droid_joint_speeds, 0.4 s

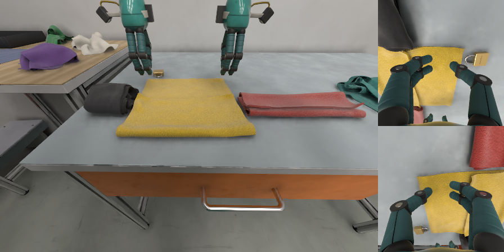R joints 89 37 -62 69 78 -91 -132, 588 -111 223, 1 1 -100, -100 0 -1, 33, tips 0 -26 145, 12 24 146, -12 25 146. L joints 92 41 -69 71 -96 87 49, 586 125 225, 1 -1 -100, 100 1 1, 33, tips 0 26 145, 12 -25 147, -12 -24 147. Torso joints 448. Base. Head 0 43. Camera 188 0 350, 73 0 -68, 0 -100 0

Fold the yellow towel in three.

[0.08, -0.26, -0.02, -0.64, 0.03, 0.03, -0.36, 0.73, 0.000, 0.000, 0.000, 0.000, 0.000, 0.000, 0.000, 0.000, 0.000, 0.04, -0.24, -0.02, -0.57, 0.04, 0.00, -0.34, 0.73, 0.000, 0.000, 0.000, 0.000, 0.000, 0.000, 0.000, 0.000, 0.000, 0.000, 0.000, 0.000, 0.000, 0.00, 0.00]
